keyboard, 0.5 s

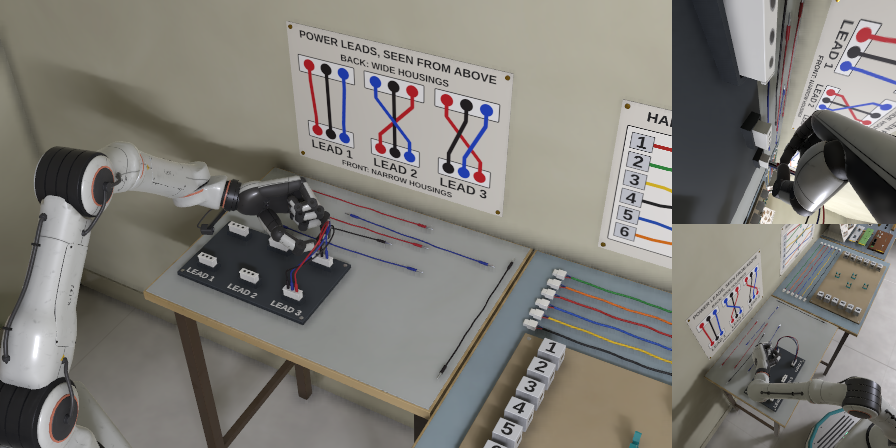R -99 1185 1355, 65 39 -65, 70 1 71, 0, tips 25 55 154, 26 75 157, 10 64 89, -14 61 79, -31 59 72. Base. Camera 2030, -4 64 77, 100 6 0

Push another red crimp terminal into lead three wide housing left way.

> a5 w2 thumb 0 1 -1 index 1 -1 0
